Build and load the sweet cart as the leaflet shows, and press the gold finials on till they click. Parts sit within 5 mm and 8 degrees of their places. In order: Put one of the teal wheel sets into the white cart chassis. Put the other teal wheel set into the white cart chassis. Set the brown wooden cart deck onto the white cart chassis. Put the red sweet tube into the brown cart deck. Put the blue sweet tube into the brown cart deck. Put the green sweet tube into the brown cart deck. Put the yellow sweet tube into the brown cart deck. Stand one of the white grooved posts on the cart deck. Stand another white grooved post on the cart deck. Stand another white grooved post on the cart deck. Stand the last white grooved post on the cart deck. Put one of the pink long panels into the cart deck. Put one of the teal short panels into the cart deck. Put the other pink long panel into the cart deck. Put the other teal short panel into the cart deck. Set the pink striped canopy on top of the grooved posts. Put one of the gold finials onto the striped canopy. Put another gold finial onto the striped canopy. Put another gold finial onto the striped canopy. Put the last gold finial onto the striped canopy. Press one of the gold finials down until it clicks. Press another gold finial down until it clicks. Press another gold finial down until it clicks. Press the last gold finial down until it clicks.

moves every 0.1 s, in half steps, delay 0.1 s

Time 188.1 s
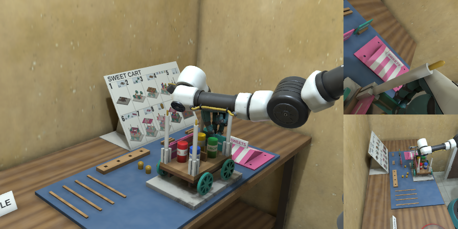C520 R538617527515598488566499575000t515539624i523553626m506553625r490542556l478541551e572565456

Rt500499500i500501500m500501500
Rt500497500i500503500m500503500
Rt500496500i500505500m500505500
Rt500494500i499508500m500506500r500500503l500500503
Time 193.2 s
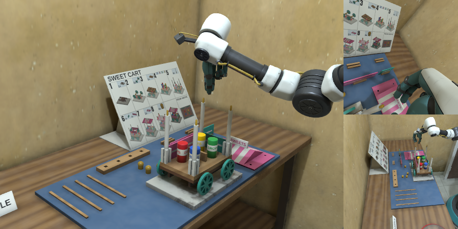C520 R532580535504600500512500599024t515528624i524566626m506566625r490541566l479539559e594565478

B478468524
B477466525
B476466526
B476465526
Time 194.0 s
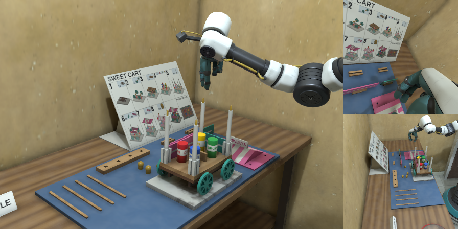C520 R530580547504600501497500600024t515528624i524566626m506566625r490541566l479539559e600565500

B473461529
B474462528
B474462528
B475463528
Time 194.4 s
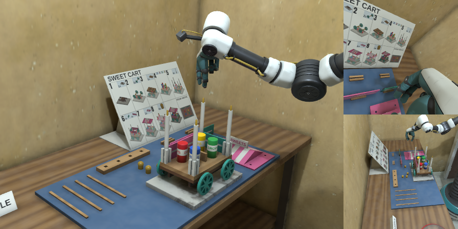C520 R528580554504600501488500599024t515528624i524566626m506566625r490541566l479539559e602565513

B476464527
B476465526
B477466525
B478468524
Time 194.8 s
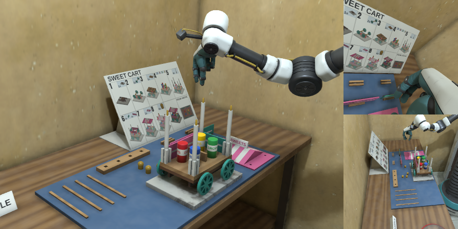C520 R526580560504600501481500598024t515528624i524566626m506566625r490541566l479539559e603565525

B480470523
B481472521
B482474520
B484477518
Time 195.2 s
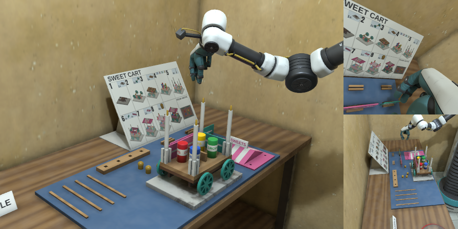C520 R524580565503600501474500597024t515528624i524566626m506566625r490541566l479539559e602565535

B486480516
B488482513
B489485511
B491488509
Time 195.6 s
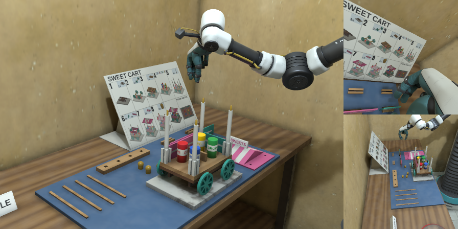C520 R522580568503600501470500595024t515528624i524566626m506566625r490541566l479539559e602565542

B494491507
B496494505
B498497502
hold
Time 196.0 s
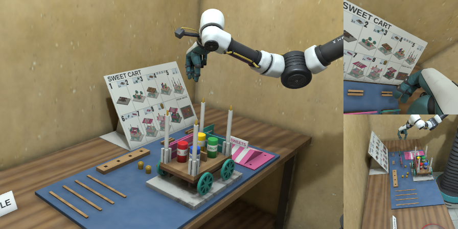C520 R521580570503600502467500595024t515528624i524566626m506566625r490541566l479539559e602565545

hold
hold
hold
R502502500
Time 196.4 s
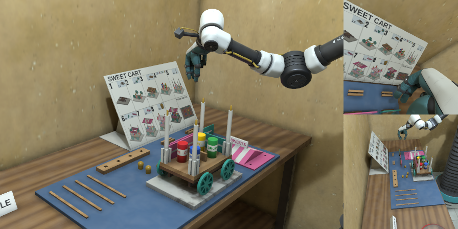C520 R521580569503600502467500595024t515528624i524566626m506566625r490541566l479539559e602565545

R500526500500492502500
R498558500499482506500
R496586501497472508500
R495604503494468509500
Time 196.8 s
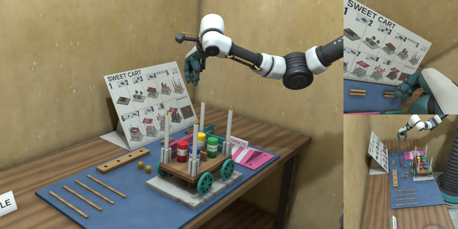C520 R520586570502600502462499593024t515528624i524566626m506566625r490541566l479539559e605567547

R497612508494464509500
R497612508494462511500
R493612505494462511500
R487610502492464511500
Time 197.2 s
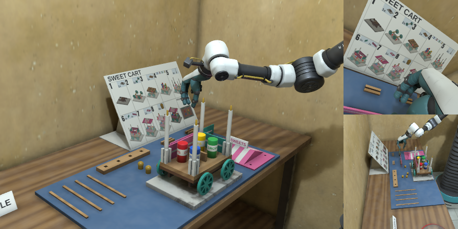C520 R519608571497600498442500581024t515528624i524566626m506566625r490541566l479539559e616571553

R483598493492468509500
R482576487495474507500
R486542485497484504500
R495514493
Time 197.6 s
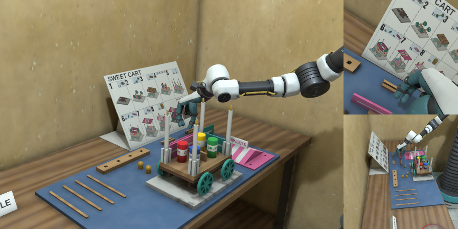C520 R516627570493599491425500567024t515528624i524566626m506566625r490541566l479539559e619575551

hold
hold
hold
hold
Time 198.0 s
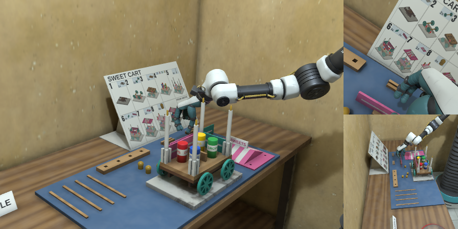C520 R515630569492599491424500564024t515527624i524566626m506566625r490541566l479539559e618575549

hold
hold
R502494498
hold
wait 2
